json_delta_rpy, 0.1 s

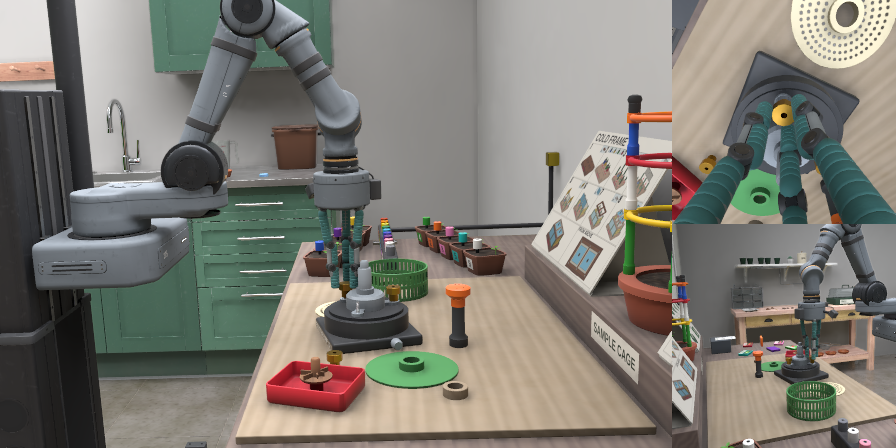R 473 27 108, 0 0 -100, 14 99 0, 24. Base. Camera 514 -1223 439, -4 98 -18, 100 4 -4

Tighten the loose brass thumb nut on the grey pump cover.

{"arm": {"rotation": {"roll": 0.0, "pitch": 0.0, "yaw": -10.7}, "grip": 0.15}}
